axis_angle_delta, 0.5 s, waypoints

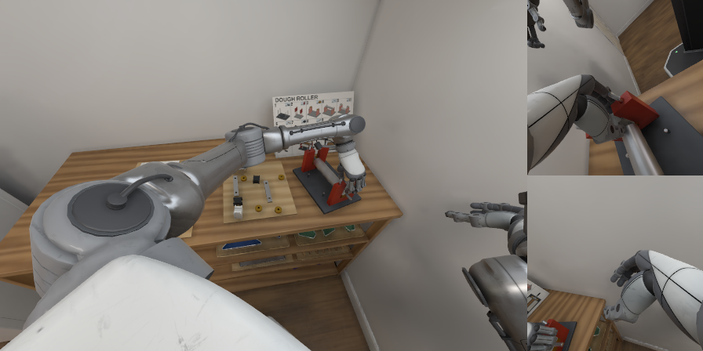R 588 -187 307, 50 50 -70, 70 -71 -1, 50, tips 13 18 134, 25 84 135, 6 84 136, -11 84 132. L 694 73 116, 15 -9 -98, 55 84 0, 28, tips 15 -28 134, 25 -73 135, 7 -73 135, -12 -71 131. Base. Head 36 47. Camera 121 46 689, 55 40 -73, 59 -81 0

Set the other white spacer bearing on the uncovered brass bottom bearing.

right position: 0.0 0.0 0.0; rotation: -0.99 -0.15 0.02 0.1; gripper: 5.0; thumb: 0.0 0.0 0.0; index: 0.0 0.0 0.0; middle: 0.0 0.0 0.0; ring: 0.0 0.0 0.0
left position: -0.6 0.6 6.0; rotation: 0.13 0.55 0.83 1.2; gripper: 3.8; thumb: -0.1 0.5 0.0; index: 0.0 -0.5 0.0; middle: 0.0 -0.5 0.0; ring: 0.0 -0.7 0.0
base: 0.0 0.0 0.0
head: -0.1 0.0
